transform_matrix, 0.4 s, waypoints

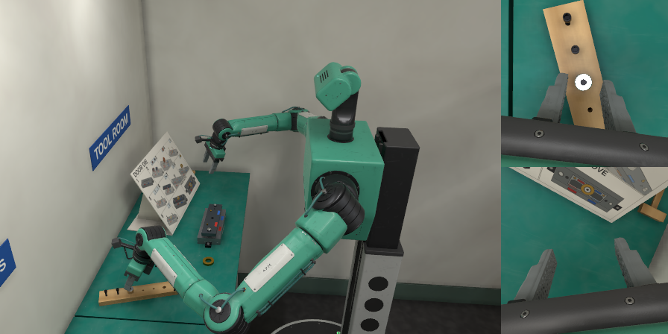R 549 -485 154, 33 -16 -93, 50 -80 32, 65. L 696 188 63, 41 -4 -91, -10 -100 0, 37. Base. Camera 247 1253 1071, 6 -88 -46, -100 -8 3
right matrix: 0.797 0.503 0.334 0.549 0.575 -0.802 -0.164 -0.485 0.185 0.323 -0.928 0.154; gripper: 0.065
left matrix: 0.908 -0.097 0.407 0.696 -0.089 -0.995 -0.037 0.188 0.408 -0.003 -0.913 0.063; gripper: 0.037
base: 0.000 0.000 0.000

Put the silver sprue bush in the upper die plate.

right matrix: 0.797 0.504 0.333 0.550 0.575 -0.802 -0.163 -0.483 0.185 0.322 -0.929 0.153
left matrix: 0.908 -0.105 0.405 0.698 -0.094 -0.994 -0.047 0.187 0.408 0.005 -0.913 0.035
